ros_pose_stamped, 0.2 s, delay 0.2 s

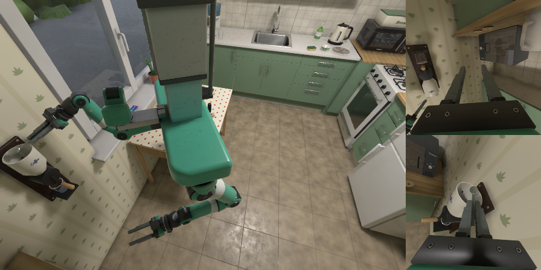R 610 -156 611, 85 36 -37, 52 -68 51, 8. L 318 228 285, 99 8 -10, -8 100 0, 38. Base. Camera 69 498 1174, -18 -64 -75, -96 27 0
right_pose: {position: {x: 0.6104, y: -0.1562, z: 0.6111}, orientation: {x: 0.729, y: 0.394, z: 0.557, w: 0.051}}
right_gripper: {position: 0.0077}
left_pose: {position: {x: 0.3182, y: 0.2283, z: 0.2853}, orientation: {x: -0.031, y: 0.741, z: 0.028, w: 0.670}}
left_gripper: {position: 0.0377}
base: {forward: 0.0000, left: 0.0000, turn_left: 0.000}

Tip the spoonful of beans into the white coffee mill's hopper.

right_pose: {position: {x: 0.5982, y: -0.1731, z: 0.6257}, orientation: {x: 0.780, y: 0.291, z: 0.539, w: -0.124}}
right_gripper: {position: 0.0000}
left_pose: {position: {x: 0.3182, y: 0.2281, z: 0.2853}, orientation: {x: -0.031, y: 0.741, z: 0.028, w: 0.670}}
base: {forward: -0.0001, left: -0.0001, turn_left: 0.000}
